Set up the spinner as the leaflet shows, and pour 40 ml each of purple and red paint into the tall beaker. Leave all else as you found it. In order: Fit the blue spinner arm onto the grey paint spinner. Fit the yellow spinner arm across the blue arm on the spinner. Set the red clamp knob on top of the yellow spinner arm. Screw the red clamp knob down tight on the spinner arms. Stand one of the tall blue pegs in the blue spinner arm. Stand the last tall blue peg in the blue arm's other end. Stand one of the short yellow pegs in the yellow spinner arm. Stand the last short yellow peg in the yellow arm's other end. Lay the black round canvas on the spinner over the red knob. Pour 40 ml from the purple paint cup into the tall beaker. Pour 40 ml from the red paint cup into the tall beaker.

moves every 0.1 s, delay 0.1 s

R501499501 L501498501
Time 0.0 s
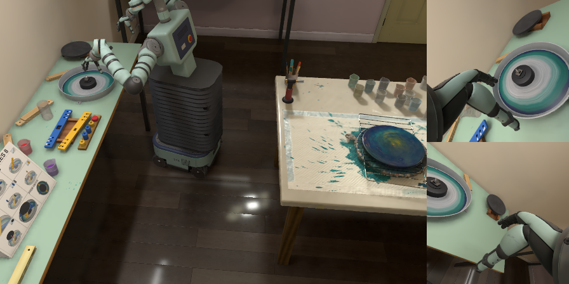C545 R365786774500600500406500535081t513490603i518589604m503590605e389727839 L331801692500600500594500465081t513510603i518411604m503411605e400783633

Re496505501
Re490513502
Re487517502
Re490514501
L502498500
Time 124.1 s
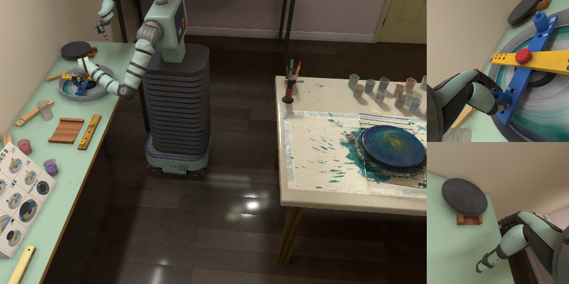C545 R321805795500600499439500580081t513490603i518589604m503590605e361716830 L306827692497600499588502453020t513478604i515445605m503445605e386800641

Lt500501500i499498500m500498500
L502497500t500502500i499498500m500497500
L502490501t500509500i501491500m500492500
L501481501i502488500m501492500
L501469500i503491500
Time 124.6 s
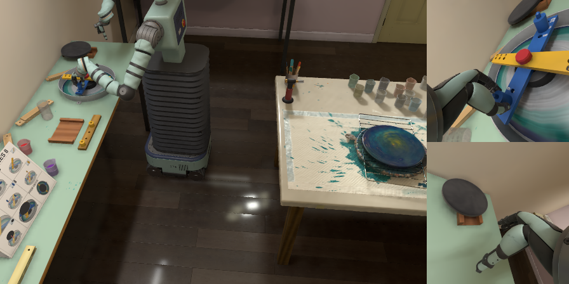C545 R321804795500600499439500580081t513490603i518589604m503590605e361716830 L306826692497600500588502453029t513482605i514440605m503440605e386800641

L501461500t500502500i502498500
L504464493
L508471484t500499500i501503500e501485485
L515482470e516489481
L520492458500500499500e530490477
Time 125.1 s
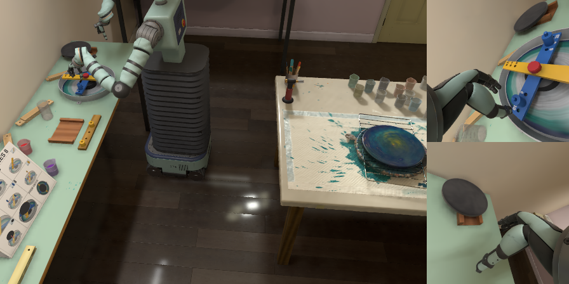C545 R321805795500600499439500580081t513490603i518589604m503590605e361716830 L307809689497600499588502453041t513488605i517433605m504434605e382792635

L521497453e535490477
L521498453e537491480
L522499453500500499500e536492484
L522498453e535492487
L521498454e532493490
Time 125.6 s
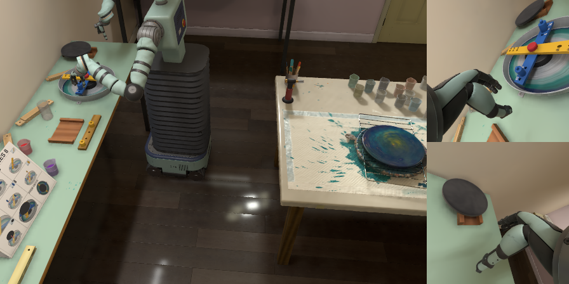C545 R321804795500600499439500579081t513490603i518589604m503590605e361716830 L318807663498600500588502453040t513487604i518435605m504434605e402786623

L521499453e530494493
L521499452499500499500e527495496
L521498453e524495497
L521501456e520496498
L519504461500500499500e516499500
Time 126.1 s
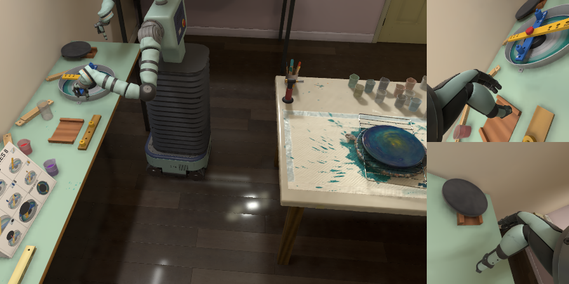C545 R321804795500600499439500579081t513490603i518589604m503590605e361716831 L329806637499600500588501453040t513487604i518435605m504434605e419783620

L514510470e510504503
L510518479e506508506
L506525488499499499500e503513509
L503529496e501517511
L502531500e500519513
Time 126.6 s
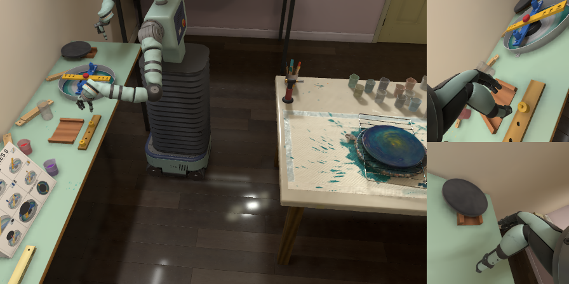C545 R321804795500600499439500579081t513490603i518589604m503590605e361716830 L336814622500600501588501453040t513487604i518435605m504434605e425787622

L501530502
L501519501
L501507501
L501500501
hold
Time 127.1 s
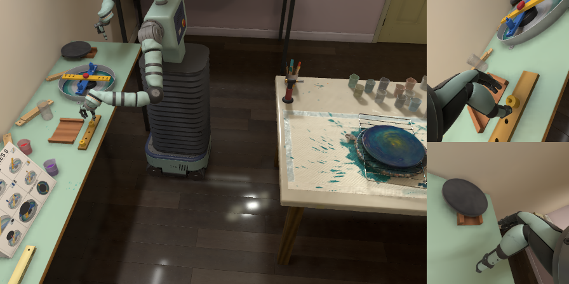C545 R321804795500600499439500580081t513490603i518589604m503590605e361716830 L336827622500600500588500453040t513487604i518435605m504434605e425793627

hold
L501506501
L500514501
L500518501
L501519501t500497500i500503500m500503500
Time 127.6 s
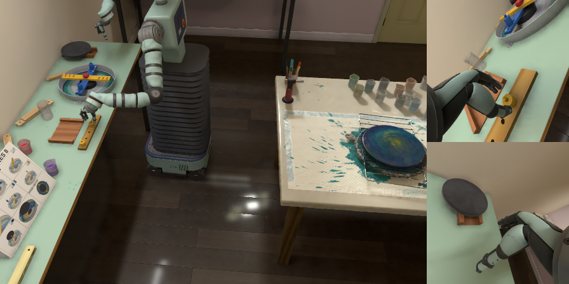C545 R321804795500600499439500580081t513490603i518589604m503590605e361716830 L336832622500600500588500453040t513487604i518435605m504434605e425795628

L501513501t500495500i500505500m500505500
L501506500
L501502500t500496500i500504500m500505500
Lt500496500i500504500m500505500
L501498501t500496500i500504500m500505500
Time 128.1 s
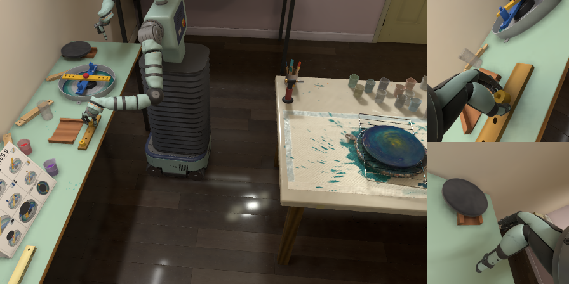C545 R321804795500600499439500580081t513490603i518589604m503590605e361716830 L336838622500600500588500453030t513482605i518440605m504440605e424798631

Lt500496500i500504500m500505500
Lt500496500i500504500m500505500
Lt499500500i500504500m500505500
Lt500494498i500502499m500501499
Lt501485496i500507498m500503498
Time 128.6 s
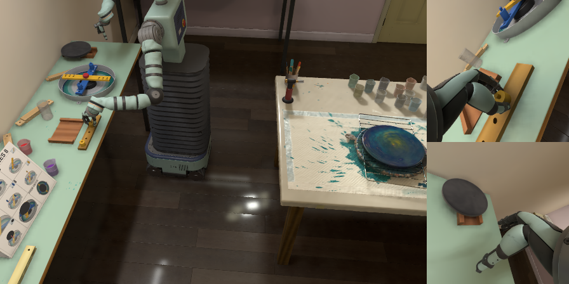C545 R321804795500600499439500580081t513490603i518589604m503590605e361716830 L336838622500600500588500453023t513480605i518444605m504446606e424798631

Lt502476492i499512496m500506497
Lt502476492i499514495m500508497
Li499516495m500509497
hold
hold
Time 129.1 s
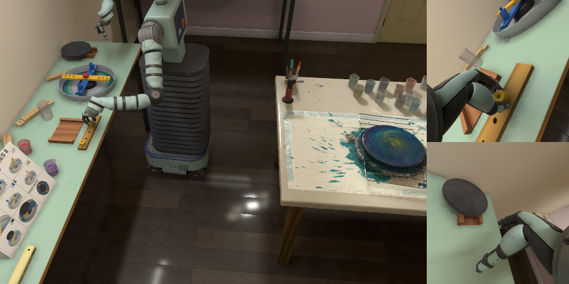C545 R321804795500600499439500579081t513490603i518589604m503590605e361716830 L336838622500600500588500453019t513477604i518444605m503445605e424798631

Li499515495
L501496501
L501491501
L501483501
L501467501e501488489
L502452501e500481484
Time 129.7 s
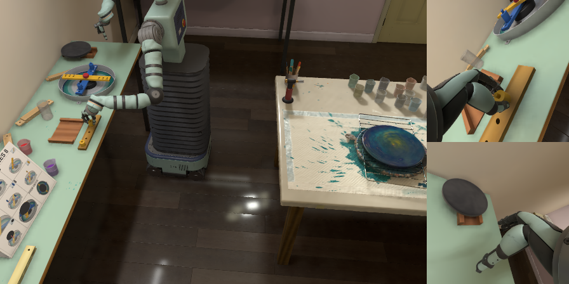C545 R321805795500600500439500580081t513490603i518589604m503590605e361716830 L336834622500600500588500453019t513477604i517445605m503446605e425796630

L500448502
L498450506
L494459515
L488470524
L482483534
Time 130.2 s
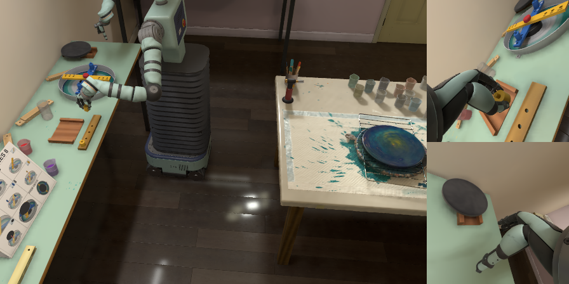C545 R321804795500600500439500580081t513490603i518589604m503590605e361716830 L334809625500600500589500454019t513477604i517445605m503446605e424784620

L478492543e474501500
L475496547e470505503
L474498549e466504504
L475498549e464504507
L475498549
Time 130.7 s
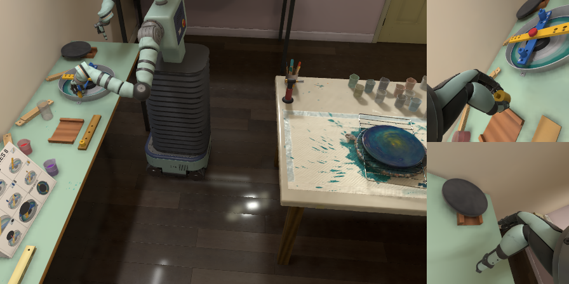C545 R321805795500600500439500580081t513490603i518589604m503590605e361716830 L322805648501600499589499454019t513477604i517445605m503446605e409782620

L475498549
L475498549
L474498549e458510523
L474499550e458512528
L474498550e459510531
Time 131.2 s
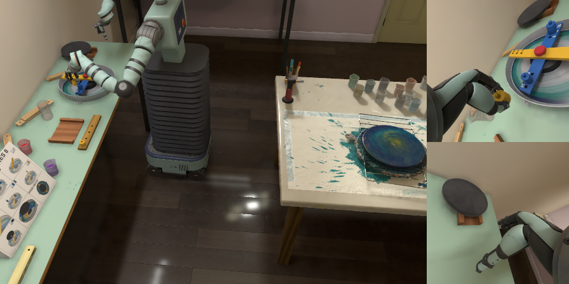C545 R321804795500600500439500580081t513490603i518589604m503590605e361716830 L307805674501600499589499454019t513477604i517445605m503446605e387784627

L475498549
L475498549
L474498550
L475498550
L476499549
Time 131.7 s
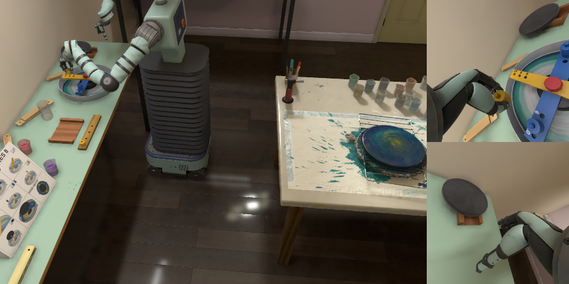C545 R321804795500600500439500580081t513490603i518589604m503590605e361716830 L293805700501600500589499454019t513477604i517445605m503446605e365787645

L479504542
L484510533
L492518519
L498525507
L501526501
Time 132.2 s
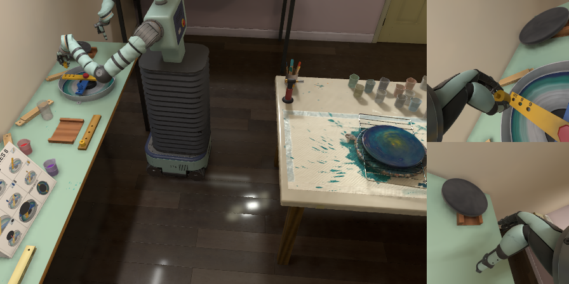C545 R321805795500600499439500580081t513490603i518589604m503590605e361716830 L282810719501600500589499454019t513477604i517445605m503446605e355787662

L502523500500501501500e508513505
L501515500
L501507501
L501503501
L501502500t501477492
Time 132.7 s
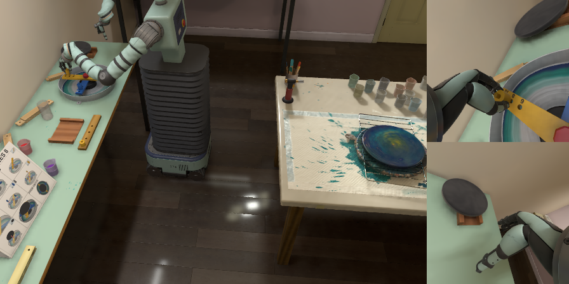C545 R321804795500600499439500580081t513490603i518589604m503590605e362716830 L282821720500600500588500453019t513477604i517445605m503446605e359792663

hold
L501499500
hold
hold
L502500501501500500500
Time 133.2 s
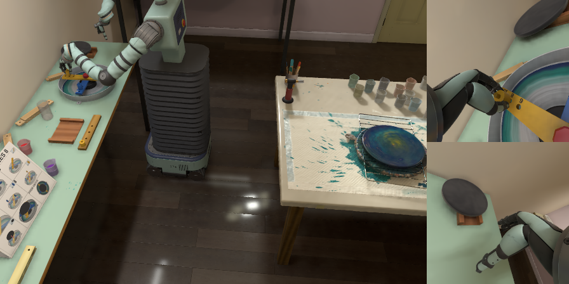C545 R321805795500600499439500580081t513490603i518589604m503590605e361716830 L282822720500600500588500453019t512477604i517445605m503446605e359793663

L502502501502500500500
L501502500
L501503499
L501503500
L502502500
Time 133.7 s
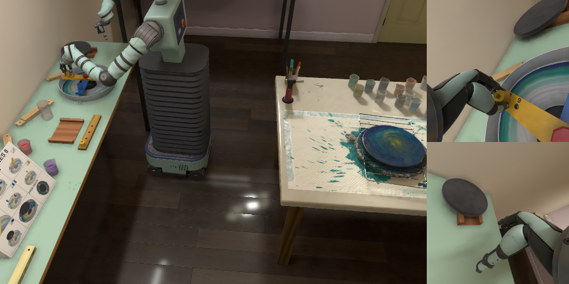C545 R321804795500600499439500580081t513490603i518589604m503590605e361716830 L282824720500600502588501453019t512477604i517445605m503446605e360793663

L502502500
L501501500
hold
hold
L501504500t503470487i499520492m501511495
